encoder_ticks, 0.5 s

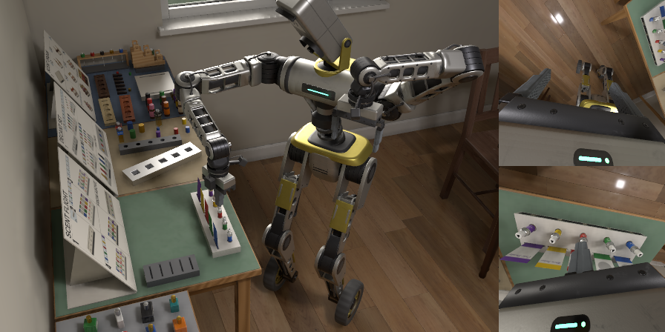R joints 89 37 -103 95 -92 77 -104, 462 -155 887, 0 -1 -100, 29 96 -1, 0. L joints -16 137 44 111 138 -90 45, 338 222 1190, 0 0 -100, 0 -100 0, 110. Torso joints 418. Base. Camera 1532 627 2015, -68 -43 -60, -53 85 0
3060,2465,881,3134,996,2926,864,0,1868,3601,2545,3306,3620,1025,2564,110,418,0,0,2048

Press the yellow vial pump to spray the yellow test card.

3065,2577,870,3247,973,2924,868,0,1868,3601,2545,3305,3620,1025,2564,110,418,0,0,2048
